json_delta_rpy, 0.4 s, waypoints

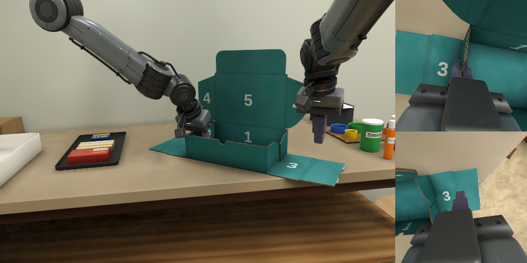R 268 -239 86, 25 -2 -97, -8 -100 0, 0. L 299 97 23, 51 -5 -86, -9 -100 1, 6. Base. Camera -501 -320 317, 84 46 -28, 47 -88 -4

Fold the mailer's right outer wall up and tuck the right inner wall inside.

{"right": {"position": {"x": -22.9, "y": -63.3, "z": -55.0}, "rotation": {"roll": 0.5, "pitch": 3.9, "yaw": -0.5}}, "left": {"position": {"x": -5.2, "y": 1.8, "z": -11.3}, "rotation": {"roll": 0.3, "pitch": -0.1, "yaw": 0.3}, "grip": 0.00}, "base": {"forward": -0.1, "left": 0.4, "turn_left": 0.0}}
